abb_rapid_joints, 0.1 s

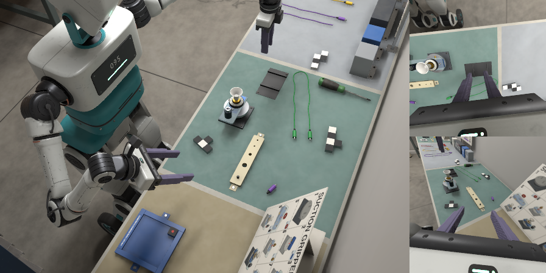R joints 35 35 -2 121 -101 96 -13, 477 -162 206, 42 67 -62, 85 -53 0, 80. L joints 104 63 -86 85 -85 106 -152, 477 420 186, 0 0 -100, -10 100 0, 35. Torso joints 355. Base. Camera 906 -639 1243, -33 47 -82, 86 50 -6
T_ROB_R: MoveAbsJ [35.4,35.2,-1.7,120.8,-101.4,96.0,-13.2], vmax, fine, tool0;
T_ROB_R: g_MoveTo 80.3;
T_ROB_L: MoveAbsJ [103.7,63.3,-86.2,84.6,-85.5,106.4,-152.1], vmax, fine, tool0;
T_ROB_L: g_MoveTo 34.6;
Set_torso [354.7];
Set_base [0.0,0.0,0.0];

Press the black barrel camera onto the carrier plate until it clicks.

T_ROB_R: MoveAbsJ [33.5,40.9,4.4,117.5,-96.5,96.8,-16.6], vmax, fine, tool0;
T_ROB_L: MoveAbsJ [103.7,63.3,-86.2,84.7,-85.5,106.4,-152.1], vmax, fine, tool0;
Set_base [-0.2,0.0,0.0];
